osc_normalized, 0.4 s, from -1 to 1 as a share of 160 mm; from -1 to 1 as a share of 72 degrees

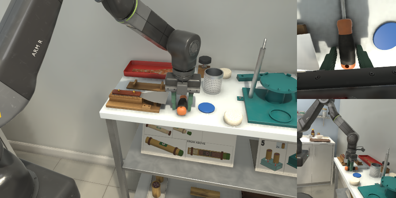R 547 -290 17, 0 0 -100, 20 -98 0, 42. Base. Camera -61 -446 492, 74 34 -58, 39 -92 -5

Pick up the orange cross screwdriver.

[0.002, 0.000, -0.005, 0.002, 0.002, 0.000, 0.97, 0.000, 0.000, 0.000]
